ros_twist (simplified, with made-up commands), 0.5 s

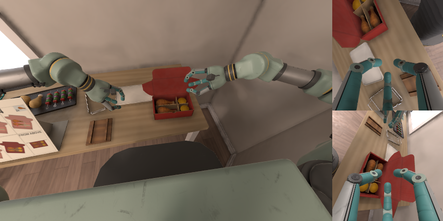R 464 -160 263, 32 76 -57, 94 -18 30, 32, tips 0 -24 147, 21 12 146, -21 12 147. L 464 178 191, 14 -38 -91, -99 -7 -12, 32, tips 0 24 146, 20 -11 147, -21 -12 147. Base. Head -8 56. Camera 92 -3 628, 56 -8 -83, -13 -99 0

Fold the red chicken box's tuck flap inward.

right_twist: {linear: {x: 0.009, y: -0.013, z: -0.006}, angular: {x: 0.00, y: 0.01, z: 0.00}}
right_gripper: {position: 0.032}
right_thumb: {thumb_x: 0.000, thumb_y: 0.000, thumb_z: 0.000}
right_index: {index_x: 0.000, index_y: 0.000, index_z: 0.000}
right_middle: {middle_x: 0.000, middle_y: 0.000, middle_z: 0.000}
left_twist: {linear: {x: 0.009, y: -0.013, z: -0.002}, angular: {x: 0.01, y: 0.01, z: 0.00}}
left_gripper: {position: 0.032}
left_thumb: {thumb_x: 0.000, thumb_y: 0.000, thumb_z: 0.000}
left_index: {index_x: 0.000, index_y: 0.000, index_z: 0.000}
left_middle: {middle_x: 0.000, middle_y: 0.000, middle_z: 0.000}
cmd_vel: {linear: {x: -0.012, y: 0.038}, angular: {z: -0.039}}
head: {pan: 0.00, tilt: 0.00}
